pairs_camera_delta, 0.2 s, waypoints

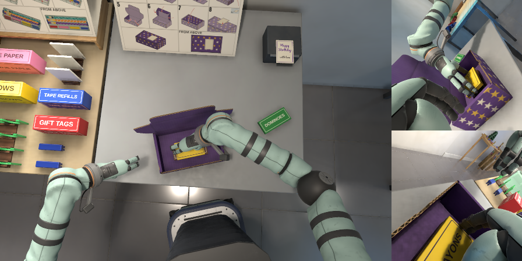R -23 60 926, 0 19 98, -98 20 -4, 81, tips 13 -13 102, 18 89 104, 4 89 105. L -203 106 835, 13 -2 99, -91 39 13, 30, tips 13 -18 104, 18 -61 105, 4 -60 105. Base. Camera 1745, 0 -19 -98

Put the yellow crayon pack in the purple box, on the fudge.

R: position x=+0 y=+3 z=+14 rotation rx=+0.3 ry=+0.0 rz=+0.2 grip=-5 thumb thumb_x=-1 thumb_y=+16 thumb_z=+3 index index_x=-1 index_y=-20 index_z=+4 middle middle_x=+1 middle_y=-8 middle_z=+1 | L: position x=+0 y=+0 z=+0 grip=-1 thumb thumb_x=+0 thumb_y=-1 thumb_z=+0 index index_x=+0 index_y=+0 index_z=+0 middle middle_x=+0 middle_y=+0 middle_z=+0 | base forward=+0 left=+0 turn_left=+0.0
